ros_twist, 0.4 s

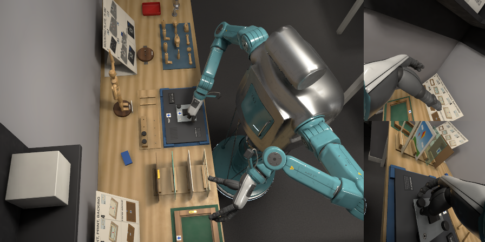R 310 -217 54, -1 -1 -100, 86 52 -1, 10, tips 1 29 125, 29 63 125, 6 45 69. L 510 310 608, 79 -37 -49, -37 -92 11, 96, tips 15 12 123, 21 -106 124, 4 -106 125. Base. Camera 705 472 1591, -19 -40 -90, -92 38 3

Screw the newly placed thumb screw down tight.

right_twist: {linear: {x: 0.000, y: 0.000, z: -0.003}, angular: {x: 0.00, y: 0.00, z: 0.00}}
right_gripper: {position: 0.000}
right_thumb: {thumb_x: 0.033, thumb_y: 0.030, thumb_z: -0.004}
right_index: {index_x: -0.019, index_y: -0.031, index_z: -0.009}
right_middle: {middle_x: 0.000, middle_y: 0.000, middle_z: 0.000}
left_twist: {linear: {x: 0.000, y: 0.000, z: 0.000}, angular: {x: 0.00, y: 0.00, z: 0.00}}
left_gripper: {position: 0.096}
left_thumb: {thumb_x: 0.000, thumb_y: 0.000, thumb_z: 0.000}
left_index: {index_x: 0.000, index_y: 0.000, index_z: 0.000}
left_middle: {middle_x: 0.000, middle_y: 0.000, middle_z: 0.000}
cmd_vel: {linear: {x: 0.000, y: 0.000}, angular: {z: 0.000}}
